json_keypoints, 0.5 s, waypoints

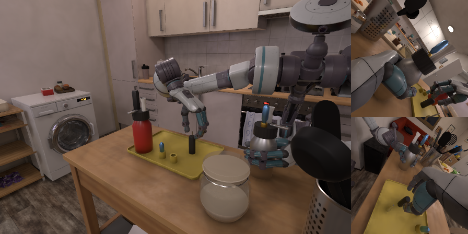R 493 -445 102, -1 0 -100, 51 86 0, 46, tips 21 25 153, 30 91 154, 5 91 154. L 548 -236 82, -2 -100 -8, -100 2 1, 44, tips 22 -22 152, 30 -89 154, 6 -82 153. Base. Camera 1152 -271 409, -88 -33 -34, -34 94 -3
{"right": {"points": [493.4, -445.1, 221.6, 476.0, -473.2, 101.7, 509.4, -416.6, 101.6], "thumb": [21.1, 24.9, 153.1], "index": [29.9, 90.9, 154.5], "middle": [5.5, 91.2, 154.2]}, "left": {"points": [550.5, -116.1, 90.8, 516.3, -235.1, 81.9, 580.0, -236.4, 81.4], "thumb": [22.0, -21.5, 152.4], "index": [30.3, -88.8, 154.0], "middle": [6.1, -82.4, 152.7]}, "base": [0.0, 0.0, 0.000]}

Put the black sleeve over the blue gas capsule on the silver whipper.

{"right": {"points": [492.2, -446.1, 192.7, 475.0, -474.2, 72.7, 508.5, -417.5, 72.7], "thumb": [21.4, 25.2, 153.3], "index": [29.9, 90.1, 154.4], "middle": [5.5, 90.7, 154.2]}, "left": {"points": [551.2, -116.1, 87.8, 524.9, -235.3, 79.2, 573.1, -236.2, 79.2], "thumb": [20.4, -36.2, 151.0], "index": [29.6, -78.9, 152.0], "middle": [6.1, -82.2, 152.6]}}
